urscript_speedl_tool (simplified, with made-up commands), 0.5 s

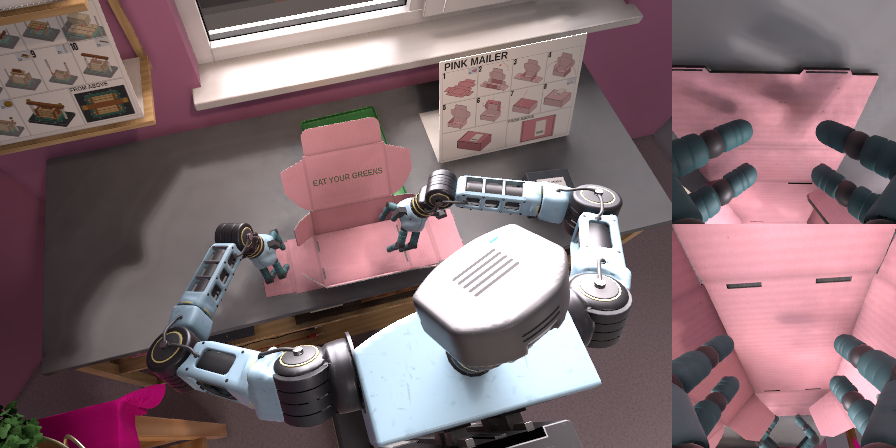R 138 1104 483, -41 91 -9, 17 -2 -99, 73, tips 19 -45 129, 19 45 129, -19 46 129, -19 -45 129. L -159 1160 427, 36 93 8, -22 0 97, 40, tips 19 28 113, 19 -28 113, -19 -28 113, -19 28 113. Base. Camera 1956, -1 91 42, 100 1 0

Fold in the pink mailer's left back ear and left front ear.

right: speedl(in_tool([0.087, -0.118, -0.095, 0.05, -0.88, 0.93]), a=5)
right: rq_move(184)
right: set_thumb([0.000, 0.037, -0.032])
right: set_index([0.000, -0.036, -0.031])
right: set_middle([0.000, -0.036, -0.032])
right: set_ring([0.000, 0.036, -0.032])
left: speedl(in_tool([0.000, 0.000, 0.007, 0.00, 0.00, 0.00]), a=5)
left: rq_move(160)
left: set_thumb([0.000, 0.000, 0.000])
left: set_index([0.000, 0.000, 0.000])
left: set_middle([0.000, 0.000, 0.000])
left: set_ring([0.000, 0.000, 0.000])
set_base([0.000, 0.000, 0.000])
